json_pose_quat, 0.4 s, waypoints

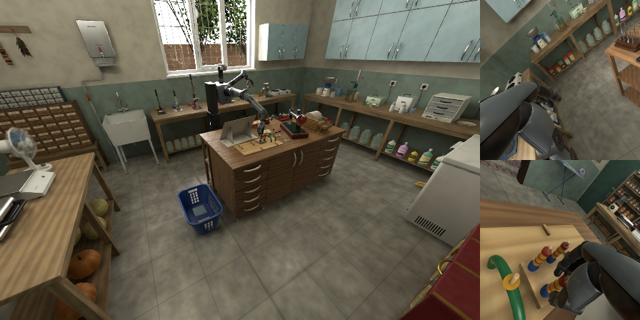R 112 -852 86, 0 0 -100, -87 -49 0, 25, tips 17 27 123, 25 69 124, 6 67 124, -13 40 66. L 618 174 410, 0 0 -100, -100 0 0, 96, tips 17 13 122, 29 -106 123, 6 -107 125, -18 -107 121. Base. Camera -999 -2328 895, 41 74 -53, 87 -50 -2
{"right": {"position": [0.112, -0.852, 0.086], "rotation": [0.002, -0.864, 0.504, -0.001], "gripper": 0.025, "thumb": [0.017, 0.027, 0.123], "index": [0.025, 0.069, 0.124], "middle": [0.006, 0.067, 0.124], "ring": [-0.013, 0.040, 0.066]}, "left": {"position": [0.618, 0.174, 0.410], "rotation": [0.000, 0.707, -0.707, 0.000], "gripper": 0.096, "thumb": [0.017, 0.013, 0.122], "index": [0.029, -0.106, 0.123], "middle": [0.006, -0.107, 0.125], "ring": [-0.018, -0.107, 0.121]}, "base": [0.000, 0.000, 0.000]}

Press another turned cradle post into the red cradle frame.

{"right": {"position": [0.113, -0.854, 0.086], "thumb": [0.017, 0.026, 0.123], "index": [0.026, 0.068, 0.124], "middle": [0.006, 0.068, 0.124]}, "left": {"position": [0.619, 0.173, 0.410]}}
